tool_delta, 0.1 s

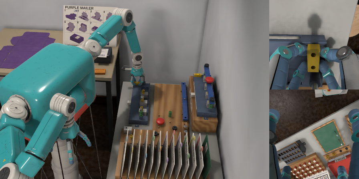R -238 986 890, 0 100 0, 98 -1 20, 126, tips 0 -73 123, 72 0 123, 0 72 123, -72 0 123. L 27 1351 1776, 0 100 0, -66 0 75, 23, tips 0 17 122, 19 0 123, 0 -20 122, -16 0 122. Base. Camera 1388, 1 62 78, 100 -1 0

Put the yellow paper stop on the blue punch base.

R501501500 L500501502500500500505t500503500i503500500m500497500r497500500 B500500500
